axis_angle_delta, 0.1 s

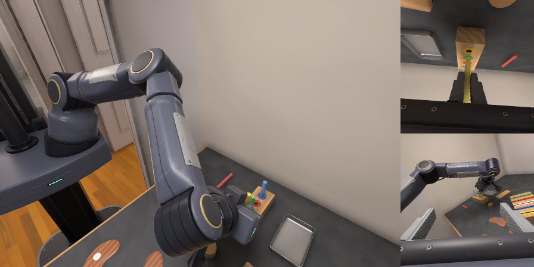R 404 -47 262, 30 95 -7, 90 -31 -30, 110. L 596 402 93, -15 73 -66, -98 -20 0, 9. Camera 764 167 483, -67 48 -56, 60 80 -3

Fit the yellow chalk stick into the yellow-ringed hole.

right position: 0.0 0.0 0.0
left position: 0.0 0.0 -0.6; gripper: 0.6
